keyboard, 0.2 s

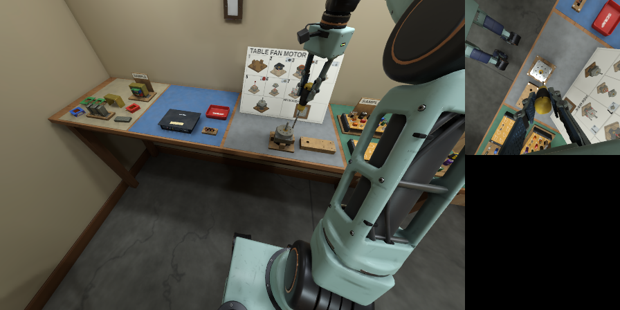R 256 290 515, 0 100 0, -54 0 84, 31. Base. Camera 522, 0 78 63, 100 0 0

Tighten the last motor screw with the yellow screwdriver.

> e24 x31
